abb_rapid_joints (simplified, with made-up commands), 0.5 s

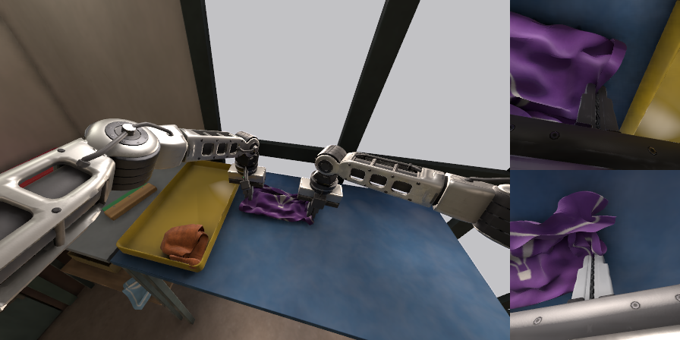R joints 69 38 -83 88 75 -82 66, 480 -178 13, 1 3 -100, -28 -96 -3, 2. L joints 88 -2 -122 45 -66 66 29, 554 22 13, 0 -3 -100, 23 97 -3, 2. Torso joints 374. Base. Head 0 39. Camera 125 0 478, 78 0 -63, 0 -100 0
T_ROB_R: MoveAbsJ [69.1,38.0,-83.4,87.8,74.7,-81.6,66.3], v10, fine, tool0;
T_ROB_R: g_MoveTo 2.1;
T_ROB_L: MoveAbsJ [88.3,-1.8,-122.0,45.3,-66.2,65.9,28.8], v10, fine, tool0;
T_ROB_L: g_MoveTo 2.2;
Set_torso [374.2];
Set_base [0.0,0.0,0.0];
Set_head [0.1,39.1];

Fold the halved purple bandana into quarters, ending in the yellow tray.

T_ROB_R: MoveAbsJ [70.7,38.5,-84.5,89.0,75.7,-81.0,67.1], v20, fine, tool0;
T_ROB_R: g_MoveTo 4.1;
T_ROB_L: MoveAbsJ [89.6,-0.8,-121.6,47.4,-66.0,65.8,29.6], v20, fine, tool0;
T_ROB_L: g_MoveTo 5.4;
Set_base [0.0,-0.1,0.0];
Set_head [0.0,39.0];
